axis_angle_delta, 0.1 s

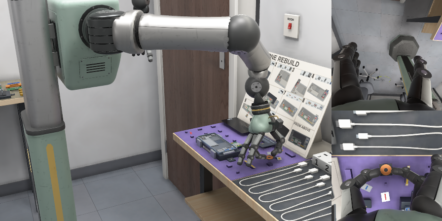R 529 -354 27, 1 -31 -95, -100 -7 1, 22, tips 0 -22 129, 23 97 134, 0 17 130, -23 96 134. L 379 349 255, 0 0 -100, 0 -100 0, 126, tips 0 76 145, 23 -74 147, 0 -74 147, -23 -74 147. Base. Camera -225 -1324 632, 36 87 -34, 92 -40 -4

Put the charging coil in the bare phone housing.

right position: -0.1 0.3 0.4; rotation: -0.18 -0.02 -0.98 1.5; gripper: 1.9; thumb: 0.0 0.1 -0.1; index: 0.0 0.0 0.0; middle: 0.0 -0.1 0.0; ring: 0.0 0.0 0.0
left position: 0.0 0.0 0.0
base: 0.0 0.0 0.0
